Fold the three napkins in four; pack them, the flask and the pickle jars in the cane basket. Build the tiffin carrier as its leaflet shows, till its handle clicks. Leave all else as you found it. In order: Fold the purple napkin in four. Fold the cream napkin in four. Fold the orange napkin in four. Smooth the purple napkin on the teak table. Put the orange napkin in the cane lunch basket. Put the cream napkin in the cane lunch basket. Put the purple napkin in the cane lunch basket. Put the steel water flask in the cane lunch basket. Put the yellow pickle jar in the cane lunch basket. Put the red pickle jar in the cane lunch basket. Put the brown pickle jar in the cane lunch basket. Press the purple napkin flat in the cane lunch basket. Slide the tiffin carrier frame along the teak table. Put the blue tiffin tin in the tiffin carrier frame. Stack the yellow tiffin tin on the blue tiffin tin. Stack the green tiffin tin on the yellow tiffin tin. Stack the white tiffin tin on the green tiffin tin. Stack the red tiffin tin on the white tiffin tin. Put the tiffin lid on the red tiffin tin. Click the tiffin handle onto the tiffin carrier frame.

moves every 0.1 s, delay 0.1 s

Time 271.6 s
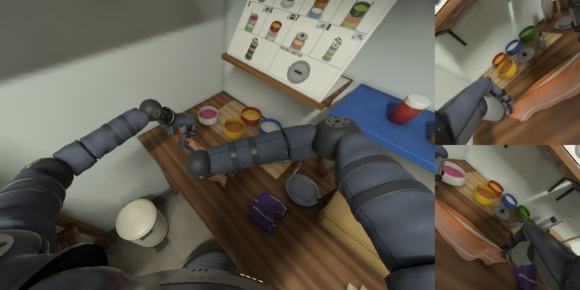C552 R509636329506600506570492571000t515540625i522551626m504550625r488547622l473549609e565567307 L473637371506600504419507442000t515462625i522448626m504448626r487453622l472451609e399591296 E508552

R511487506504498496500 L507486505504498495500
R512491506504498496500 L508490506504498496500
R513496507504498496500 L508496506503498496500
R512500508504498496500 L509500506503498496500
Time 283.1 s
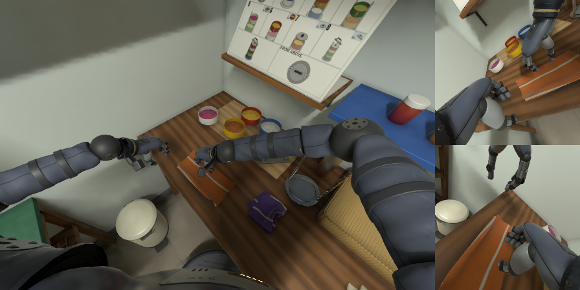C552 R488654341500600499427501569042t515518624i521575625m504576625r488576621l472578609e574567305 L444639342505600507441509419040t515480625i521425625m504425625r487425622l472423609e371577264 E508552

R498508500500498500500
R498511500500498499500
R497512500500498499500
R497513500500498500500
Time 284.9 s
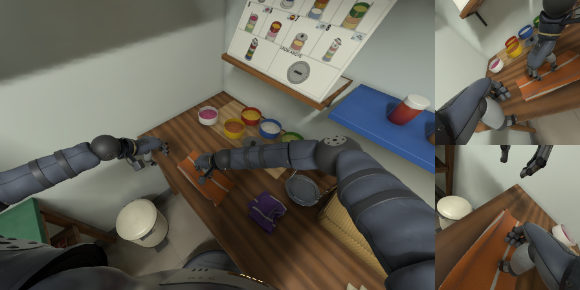C552 R486668341501600499424501565042t515518624i521575625m504575625r488576621l472578609e569579302 L444639342505600507441509419040t515480625i521425625m504425625r487425622l472423609e371577264 E508552

hold
R501505499
hold
Rt500506500i500496501m500496501r500495500l500494500
Ri500496500
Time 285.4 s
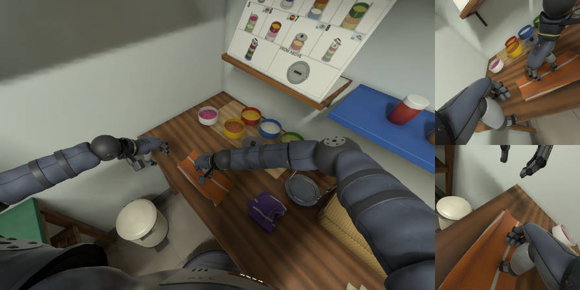C552 R486668341500600500424501565041t515518624i521574625m504574625r488575621l472577609e569579303 L444639342505600507441509419040t515480625i521425625m504425625r487425622l472423609e371577264 E508552

Ri500495500m500495500l500494500
R502505499t500505500i500494500m500494500r500495500l500494500
Rt500505500l500495500
Ri500495500m500495500r500496500l501495500
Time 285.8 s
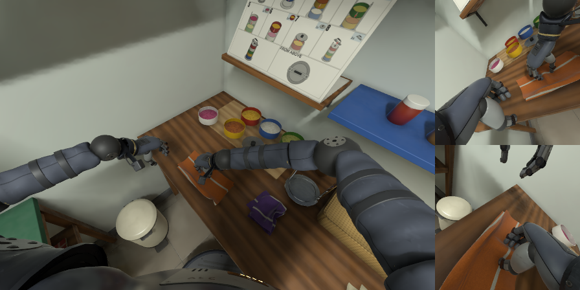C552 R486668341500600500424500565029t514524625i521569626m504568625r488569621l472568609e569579303 L444639342505600507441509419040t515480625i521425625m504425625r487425622l472423609e371577264 E508552

Rt501505500i500494500m500495500r500496500l501495500
Rt501505500i500494500m500495500r500496500l500495500
Rt500506500i500495500m500495500r500496500l500495500
R501504499t500506500i500494500m500495500r500496500l500495500
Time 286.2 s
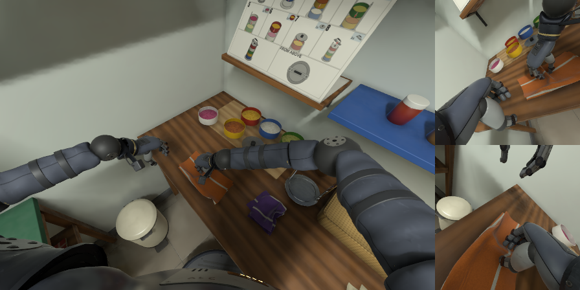C552 R486668341500600500424501565019t515529625i521563626m504562625r488564621l472563609e569579303 L444639342505600507441509419040t515480625i521425625m504425625r487425622l472423609e371577264 E508552

Rt500506500i500494500m500495500r500496500l500495500
Rt500507500i500494500m500495500r500496500l500495500
Rt500507500i500494500m500495500r500496500l500495500
Rt500508499i500493500m500495500r500496500l500495500
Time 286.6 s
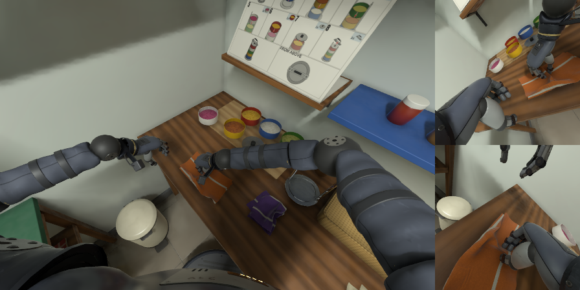C552 R486668341501600499424501565009t515533626i521556626m504557626r488559621l472556609e569578303 L444639342505600507441509419040t515480625i521425625m504425625r487425622l472423609e371577264 E508552

R501505500t500503499i500493500m500494500r500496500l500495500
Ri500492498m500494499r500495500l500495500
Rm500494499r500495500l500495500
R502504499m500494499r500495500
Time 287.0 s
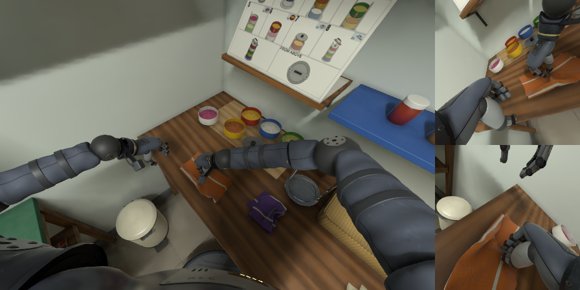C552 R486668341501600500424501565002t514534625i521551626m504552626r488554622l472550609e569579303 L444639342505600507441509419040t515480625i521425625m504425625r487425622l472423609e372577264 E508552

Rt501508498m500498499r500493500
Rt502515496i499494498m500498498l501500500
Rt502519494i499491497m501497498
R501505499
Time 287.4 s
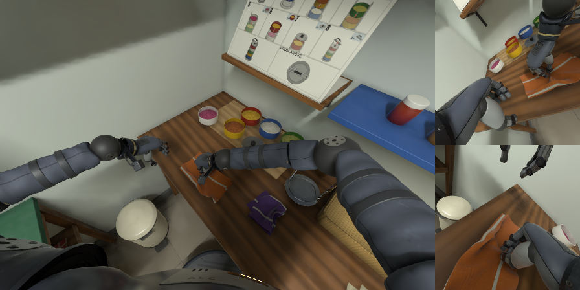C552 R486668341501600499424501565000t515536625i522550626m504551626r488547622l473549609e569578303 L444639342505600507441509419040t515480625i521425625m504425625r487425622l472423609e371577264 E508552

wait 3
Rt502518494
R502504499
hold
R501505499m500495497
hold
Ri498491496
Rm500495498
hold
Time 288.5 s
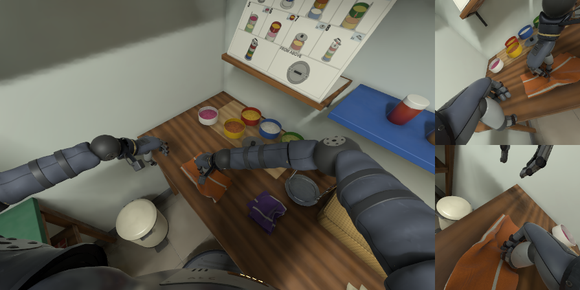C552 R486668341501600500424501565000t515537625i521550626m504551625r488547622l473549609e569579303 L444639342505600507441509419040t515480625i521425625m504425625r487425622l472423609e371577264 E508552

hold
hold
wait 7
R501497500500500500500
R502494500
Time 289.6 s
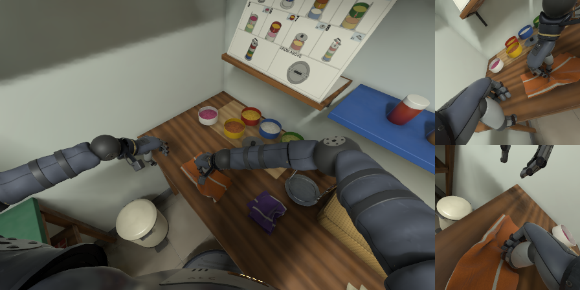C552 R486668341501600500424501565000t515538625i521551626m504551626r488547622l473549609e569578303 L444639342505600507441509419040t515480625i521425625m504425625r487425622l472423609e371577264 E508552

R501490500501501501500
R501485500
R501482500501500502500
R500481500
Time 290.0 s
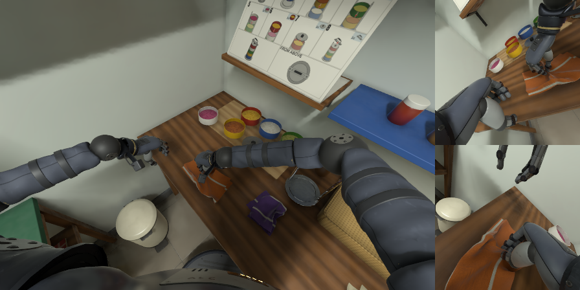C552 R486662341499600501424499565000t515538625i521551626m504551626r488547622l473549609e573576303 L444639342505600507441509419040t515480625i521425625m504425625r487425622l472423609e371577264 E508552

R500482500501500501500
R500482500501500501500
R500483500
R500483500500500501500e505489502
